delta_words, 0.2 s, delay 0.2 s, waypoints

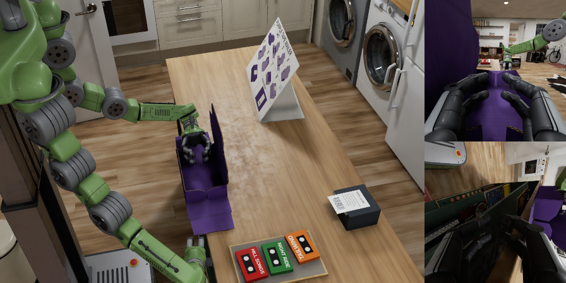R -120 1285 937, -1 53 85, -1 -85 53, 15, tips 19 -15 147, 18 15 146, -18 15 146, -18 -15 146. L -112 1156 1245, 20 6 -98, -98 1 -20, 22, tips 19 19 146, 18 -19 147, -18 -19 146, -18 19 147. Base. Camera 2112, -4 66 75, 100 5 0

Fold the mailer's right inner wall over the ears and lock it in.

R left 1 up 46 away 22 tipaway 0 open 6t500496499i500504500m500506500r500495500 L left 4 down 9 near 1 tipnear 2 open 1t500500500i500500500m500497501r500501500 B500500500
